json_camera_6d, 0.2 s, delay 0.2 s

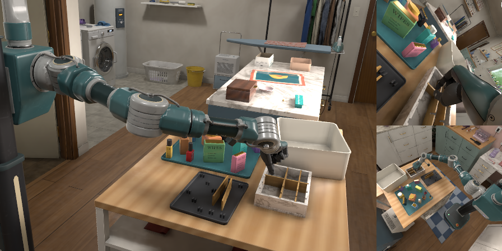R 270 142 1140, 25 88 42, 27 -47 84, 0, tips 16 38 123, 17 54 124, 7 44 73, -10 40 65, -22 40 59. Base. Camera 618, 4 -93 -37
{"arm": {"position": [0.270, 0.142, 1.140], "rotation": [-0.929, 0.093, 0.357, 0.274, -0.474, 0.836], "gripper": 0.000, "thumb": [0.016, 0.038, 0.123], "index": [0.017, 0.054, 0.124], "middle": [0.007, 0.044, 0.073], "ring": [-0.010, 0.040, 0.065], "little": [-0.022, 0.040, 0.059]}, "base": [0.000, 0.000, 0.000]}

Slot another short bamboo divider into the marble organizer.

{"arm": {"position": [0.205, 0.148, 1.117], "rotation": [-0.960, 0.263, -0.101, -0.223, -0.488, 0.844], "gripper": 0.002, "thumb": [0.015, 0.034, 0.124], "index": [0.016, 0.059, 0.125], "middle": [0.006, 0.043, 0.075], "ring": [-0.010, 0.040, 0.067], "little": [-0.021, 0.039, 0.060]}, "base": [0.000, 0.000, 0.000]}
